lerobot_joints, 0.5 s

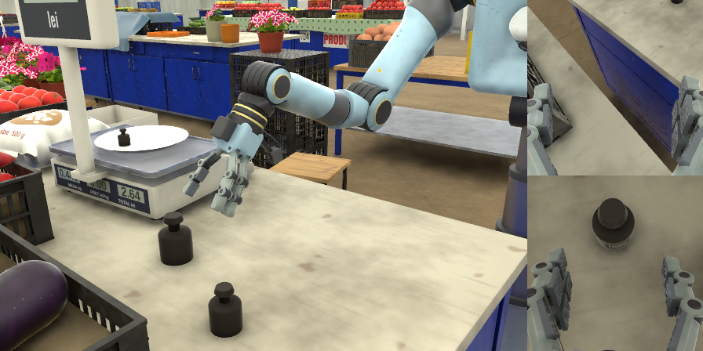R joints 40 11 74 5 -74 6, 703 -352 934, 61 -10 -79, -16 -99 1, 84. L joints 21 29 111 54 -68 150, 591 257 1059, 75 -48 -47, -61 -76 -20, 104. Torso joints 466. Camera 1208 232 1262, -70 -62 -35, -66 75 -3
{"right_j1.pos": 39.6, "right_j2.pos": 11.0, "right_j3.pos": 74.3, "right_j4.pos": 5.2, "right_j5.pos": -74.4, "right_j6.pos": 5.5, "right_grip.pos": 81, "left_j1.pos": 21.0, "left_j2.pos": 28.9, "left_j3.pos": 111.1, "left_j4.pos": 54.0, "left_j5.pos": -67.7, "left_j6.pos": 149.7, "left_grip.pos": 100, "t1.pos": 466.1}

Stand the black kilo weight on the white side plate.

{"right_j1.pos": 50.0, "right_j2.pos": 9.5, "right_j3.pos": 48.6, "right_j4.pos": 3.9, "right_j5.pos": -59.0, "right_j6.pos": 3.2, "right_grip.pos": 81, "left_j1.pos": 21.0, "left_j2.pos": 29.0, "left_j3.pos": 111.2, "left_j4.pos": 54.0, "left_j5.pos": -67.7, "left_j6.pos": 149.7, "left_grip.pos": 100, "t1.pos": 466.1}
